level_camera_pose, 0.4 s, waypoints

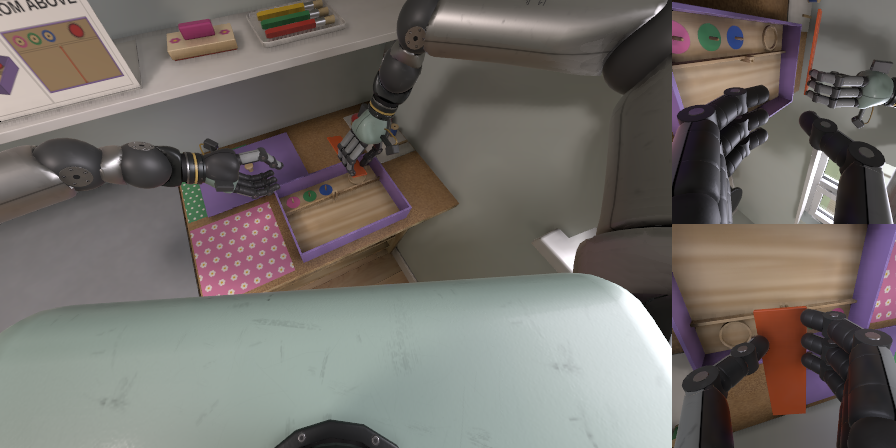R 57 472 412, -27 95 -13, -84 -30 -44, 29, tips 0 -23 144, 23 24 147, 0 24 146, -23 23 146. L -149 425 341, 77 53 36, 48 -85 23, 28, tips 0 23 145, 23 -22 146, 0 -22 146, -23 -22 146. Base. Head -4 64. Camera 652, 0 90 44, 100 0 0
R514618353473595487416470456029t500500500i500500500m500500500r500500500 L463606335577553536548415523028t500500500i500500500m500500500r500500500 B500500500 E500500

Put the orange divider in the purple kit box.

R500616335458588479421453461014t500507498i500498499m500497499r500496499 L464608336
